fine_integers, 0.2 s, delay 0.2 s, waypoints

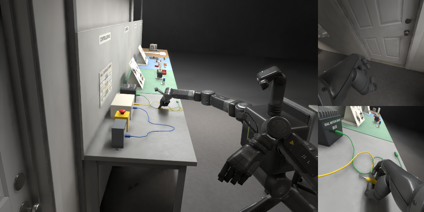R 411 -854 881, 31 -18 -93, -40 -92 4, 14, tips 17 26 106, 17 68 108, 6 43 74, -10 40 66, -21 39 60. L 454 358 1122, 20 -22 -95, -84 -54 -5, 14, tips 17 -26 106, 17 -68 108, 6 -43 74, -10 -40 66, -22 -39 59. Base. Camera 814 908 1590, -21 -91 -36, -98 19 7
41108,-85380,88065,29205,-5926,5233,1421,1726,2632,10642,1713,6793,10759,577,4314,7398,-968,4002,6604,-2096,3869,5978,45425,35816,112243,26363,-14621,4364,1394,1741,-2648,10627,1715,-6766,10769,649,-4318,7431,-966,-3988,6611,-2164,-3914,5895,0,0,0

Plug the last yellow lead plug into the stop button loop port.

41667,-85635,85831,29194,-5690,5276,1557,1709,2593,10608,1684,6798,10776,570,4321,7416,-973,3992,6599,-2168,3892,5943,45424,35845,112224,26382,-14526,4378,1395,1741,-2648,10627,1715,-6766,10769,649,-4318,7431,-966,-3988,6611,-2164,-3914,5895,-4,21,-1
